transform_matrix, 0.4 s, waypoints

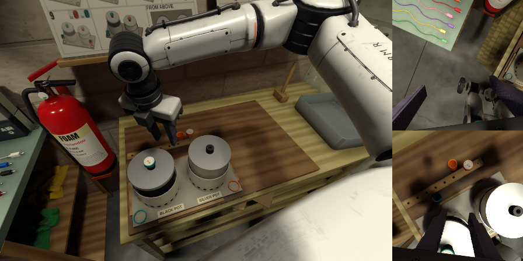R 462 -92 961, 13 -14 -98, -73 -69 0, 43. L 350 360 1158, 0 0 -100, 42 -91 0, 128. Base. Head -26 47. Camera 142 -35 1329, 61 -30 -73, -44 -90 0
right matrix: 0.676 -0.725 0.131 0.462 -0.712 -0.689 -0.139 -0.092 0.191 0.001 -0.982 0.961; gripper: 0.043
left matrix: 0.906 0.423 0.001 0.350 0.423 -0.906 -0.004 0.360 -0.001 0.004 -1.000 1.158; gripper: 0.128
base: 0.000 0.000 0.000
head: -0.455 0.820

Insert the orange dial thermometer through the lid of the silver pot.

right matrix: 0.927 -0.335 0.166 0.525 -0.330 -0.942 -0.058 -0.175 0.176 -0.001 -0.984 0.916
